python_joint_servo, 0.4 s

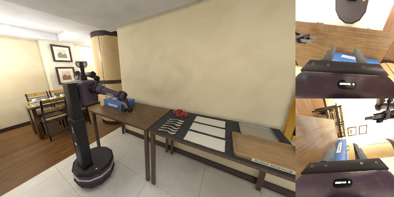R joints 53 73 -102 96 9 67 -37, 387 -179 131, 0 100 0, 6 0 100, 60. L joints 138 53 -103 138 -72 38 2, 321 118 326, 0 -21 -98, 0 98 -21, 61. Torso joints 748. Base. Camera -630 -1363 656, 80 54 -26, 55 -83 -3
right.servo_j([0.929, 1.281, -1.775, 1.682, 0.154, 1.169, -0.638])
right.gripper.move(0.060)
left.servo_j([2.403, 0.932, -1.799, 2.408, -1.254, 0.665, 0.027])
left.gripper.move(0.061)
torso.move(0.748)
base.move(0.000, 0.000, 0.000)

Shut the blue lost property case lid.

base.move(-0.001, 0.000, 0.000)
